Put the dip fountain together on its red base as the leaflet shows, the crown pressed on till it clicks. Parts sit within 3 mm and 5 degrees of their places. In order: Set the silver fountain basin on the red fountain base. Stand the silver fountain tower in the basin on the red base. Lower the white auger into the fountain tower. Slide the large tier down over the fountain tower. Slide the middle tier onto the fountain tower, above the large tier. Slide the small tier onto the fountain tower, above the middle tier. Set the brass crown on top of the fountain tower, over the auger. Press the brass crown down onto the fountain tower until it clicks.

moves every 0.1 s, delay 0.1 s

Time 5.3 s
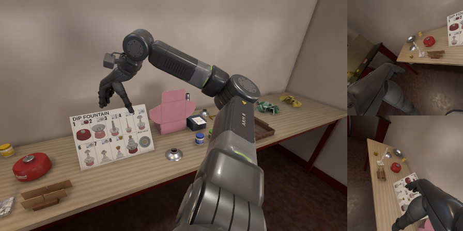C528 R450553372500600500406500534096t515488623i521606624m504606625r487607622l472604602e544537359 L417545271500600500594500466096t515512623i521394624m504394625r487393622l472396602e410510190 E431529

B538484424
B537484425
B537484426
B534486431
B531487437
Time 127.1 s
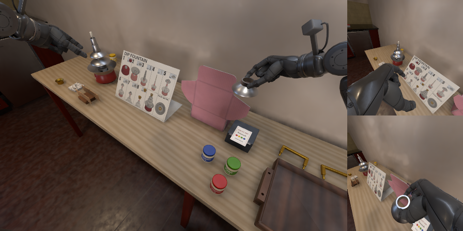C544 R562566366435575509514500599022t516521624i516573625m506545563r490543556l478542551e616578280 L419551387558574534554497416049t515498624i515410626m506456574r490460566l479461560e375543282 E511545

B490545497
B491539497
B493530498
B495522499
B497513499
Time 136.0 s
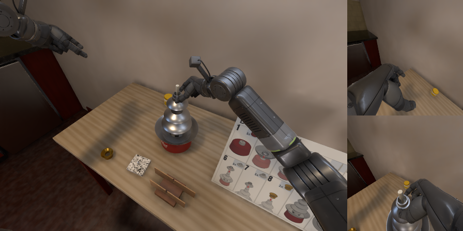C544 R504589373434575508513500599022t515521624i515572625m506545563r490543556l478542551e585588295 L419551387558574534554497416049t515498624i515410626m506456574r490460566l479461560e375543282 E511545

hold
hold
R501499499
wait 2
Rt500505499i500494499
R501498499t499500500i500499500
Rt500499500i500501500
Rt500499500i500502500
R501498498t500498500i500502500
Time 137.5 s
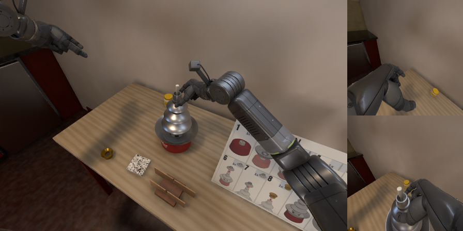C544 R504591373434575508513500599038t515510624i515583625m506543569r490542560l478541554e585590294 L419551387558574534554497416049t515498624i515410626m506456574r490460566l479461560e375543282 E511545

Rm500501504r500499503
Rm500501503r500500502l500500502 Li500499500
Rr500500502l500500503 Lt500503500i501495500m499500510
Rr500500502l500500502 Lt500508500i504490500m498490531
Rr500500502l500500502 Lt500512499i506487499m499462547
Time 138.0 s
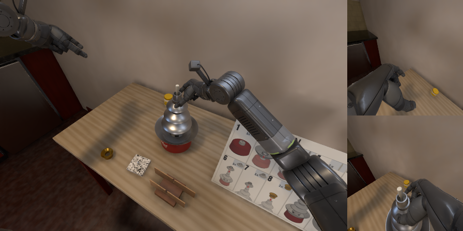C544 R504591373434575508513500599040t515508624i515584625m506544574r490541564l478540558e585590294 L419551387558574534554497416055t515501624i517405626m506456586r490460566l479461560e375543282 E511545

Rl501500501 Lt500512498i507490498m500446540
Rr500499501 Lm501454521
Rr500499501l501499501 Lm502471503
Lm501485499
hold
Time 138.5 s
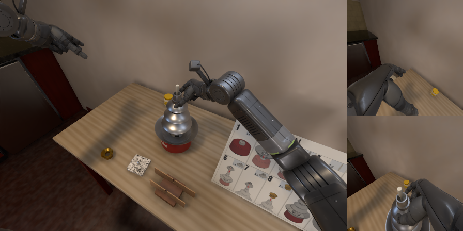C544 R504591373434575508513500599040t515508624i515584625m506544574r490540566l479539560e585590294 L419551387558574534554497416096t515512623i523398626m506400626r490460566l479461560e375543282 E511545

hold
hold
hold
R510489498 L503511494498499503500t500488502i500503500m500506500
R519479496 L504525489496498506500t500482502i500508500m500512500
R525472495 L505538484494497509500i501508499m500513500
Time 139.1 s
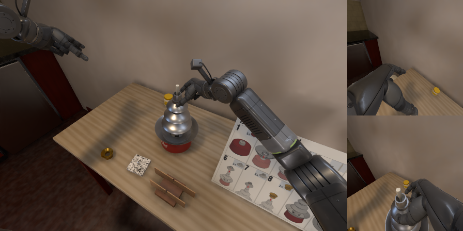C544 R508587372434575508513500599040t515508624i515584625m506544574r490540566l479539560e588588294 L420556385554578532555496417087t515503624i523403627m506399625r490460566l479461560e375544281 E511545

R526471495 L506544482493496510500t500495500m500512500
R531470495 L506547480492496511500t500497500i501505499m500505500
R537471494 L505547480492496511500m500504500
R546474493e528485491 L504548479492496512500t500494500i500501500m500501500l500500499
R552476491e531485487 L504548478492496512500t500499500i500501500m500502500l501500500
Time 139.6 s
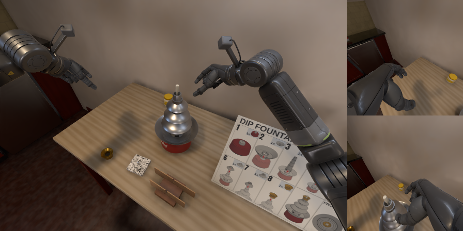C544 R525573370434575508513500599040t515508624i515584625m506544574r490540566l479539560e599581292 L422581375536590524562496421068t515494625i524411626m506411625r490460566l479461560e374547280 E511545

R554479490500501500500 L504547478492496511500l501500500
R555480489 L504547478492496511500
R555481489 L503548478492496511500
R555482489 L503548478492496511500e507504515
R556483488500501500500 L502549478491496512500
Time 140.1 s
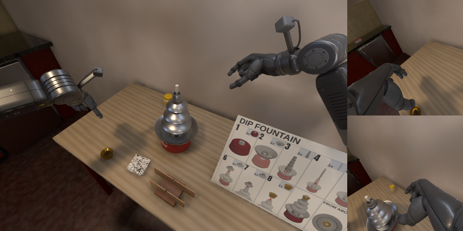C544 R553563366434575509514500599040t515508624i515584625m506544574r490540566l479539560e613576283 L422607364516598512568497427067t515494624i524412625m506412625r490460566l479461559e375550284 E511545

R555483487 L502547479492496512500
R555483485 L502548478493497510500
R554483484 L502548479494497508500
R554484484500501500500 L501549481
R552484484 L499548484499499502500
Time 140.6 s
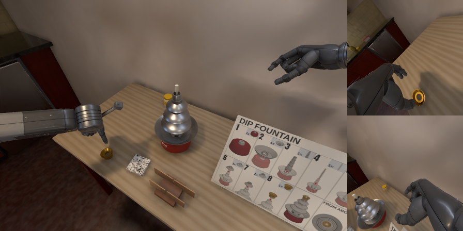C544 R581555360434575510515500599040t515508624i515584625m506544574r490540566l479539560e623571273 L422633353500600500572500431067t515494624i524412625m506412625r490460566l479461559e380556293 E511545

R546485484 L499543489
R536488486 L500534494
R520494492 L500518498
R507497496 L499506499
hold
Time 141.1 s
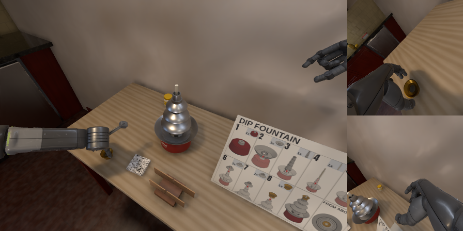C544 R597551355434575510516500599040t515508624i515584625m506544574r490540566l479539560e627568268 L422648350500600500572500431067t515494624i524412625m506412625r490460566l479461559e382562295 E511545

hold
hold
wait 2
R499499500 L499499500
R498499500
hold
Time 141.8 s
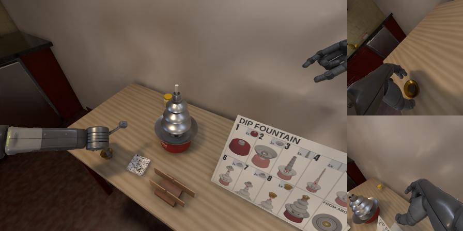C544 R596551356434575510516500599040t515508624i515584625m506544574r490540566l479539560e627568268 L422648351500600500572500431067t515494624i524412625m506412625r490460566l479461559e382562295 E511545

hold
R500499498
hold
L500503499
L500511498t500496500i499502500m500502500r500500499
L500517497t500499500i500502500r500500501
L499519498t500498500i500501500m500501500r500501500e506505506
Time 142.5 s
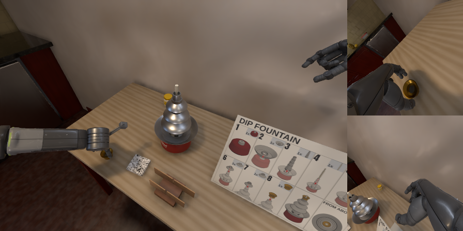C544 R596551356434575510516500599040t515508624i515584625m506544574r490540566l479539560e627568268 L422651350500600500572500431065t515493624i524413625m506412625r490460566l479461559e383563296 E511545

L500515499t501494500i500503500m500504500r500500499l500500499
L500507499t500499500i500501500m500501500r500500499l499500500
Lt500495500i500503500m500503500l500500499
Lt500502500i500501500m500501500r500500501l500500501
hold
Lt500499500i500502500m500502500
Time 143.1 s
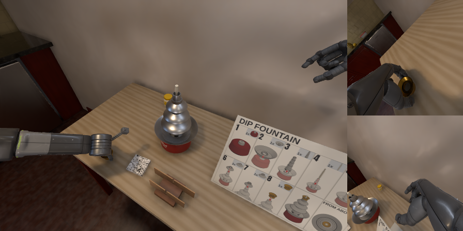C544 R596551355434575510516500599040t515508624i515584625m506544574r490540566l479539560e627568268 L422657350500600500572500431058t515489625i524416625m506416625r490460566l479461559e385565297 E511545

L499501500t500492500i500508500m500508500
L499502500t500489500i500512500m500512500
L500501499t500489500i500512500m500512500
Lt500490500i500511500m500510500
Lt500495499i500502499m500502499r500500499l500500499
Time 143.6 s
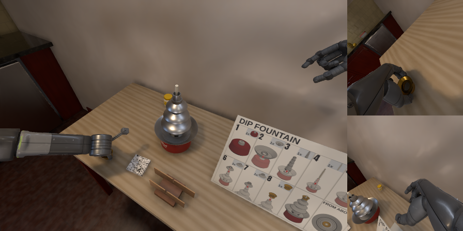C544 R596551356434575510516500599040t515508624i515584625m506544574r490540566l479539560e627568268 L421657350500600500572500431038t515480625i524427626m506427625r490460566l479461560e385565297 E511545

Lt501485496i499506498m500505497r500500497l500500498
Lt502474493i498511497m500510496l501500497
Lt503474492i498513497m500512496r500500497
Lt503474493i498516497m500514496r500500497l501499497
Lr500500497
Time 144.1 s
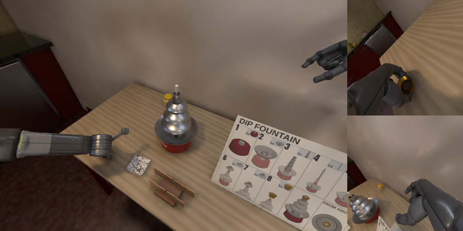C544 R596551356434575510516500599040t515508624i515584625m506544574r490540566l479539560e627568268 L422657350500600500572500431034t515477624i524428625m506428625r490460562l479461556e385565297 E511545

Lr500500497l500500498
Lt503474492r500500497l500500498
hold
Li498515496r500499497l500499498
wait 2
L499486499r500499499l500499498
